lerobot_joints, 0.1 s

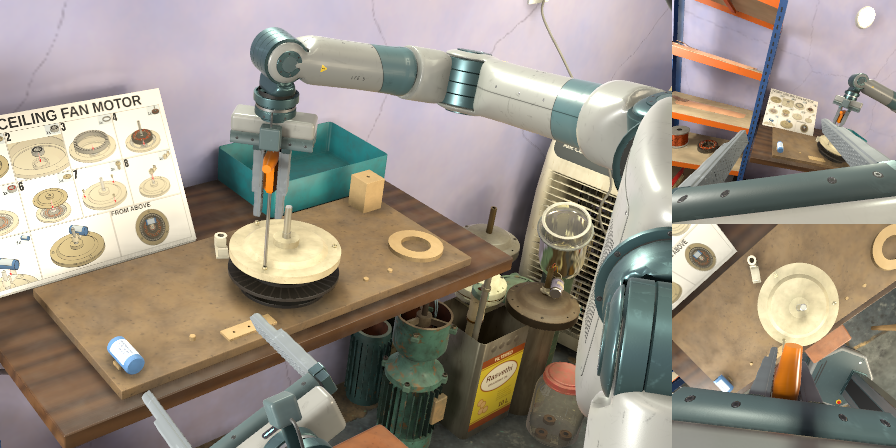R joints 74 47 -68 95 -100 101 123, 636 -316 214, -1 0 -100, -98 -21 0, 23. L joints -6 20 16 144 -114 58 4, 502 202 307, 77 -63 -8, -55 -72 43, 128. Torso joints 760. Base. Camera 190 914 920, 23 -85 -48, -95 -31 10
{"right_j1.pos": 73.7, "right_j2.pos": 46.5, "right_j3.pos": -68.2, "right_j4.pos": 94.7, "right_j5.pos": -100.3, "right_j6.pos": 100.6, "right_j7.pos": 123.2, "right_grip.pos": 18, "left_j1.pos": -6.3, "left_j2.pos": 20.1, "left_j3.pos": 15.8, "left_j4.pos": 144.0, "left_j5.pos": -113.7, "left_j6.pos": 58.2, "left_j7.pos": 3.8, "left_grip.pos": 100, "t1.pos": 759.8, "forward.pos": 0.0, "left.pos": 0.0, "turn_left.pos": 0.0}

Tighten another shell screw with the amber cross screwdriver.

{"right_j1.pos": 72.0, "right_j2.pos": 46.2, "right_j3.pos": -65.9, "right_j4.pos": 95.1, "right_j5.pos": -101.8, "right_j6.pos": 101.8, "right_j7.pos": 159.6, "right_grip.pos": 8, "left_j1.pos": -6.2, "left_j2.pos": 20.1, "left_j3.pos": 15.7, "left_j4.pos": 144.0, "left_j5.pos": -113.8, "left_j6.pos": 58.2, "left_j7.pos": 3.9, "left_grip.pos": 100, "t1.pos": 759.6, "forward.pos": 0.0, "left.pos": 0.0, "turn_left.pos": 0.0}
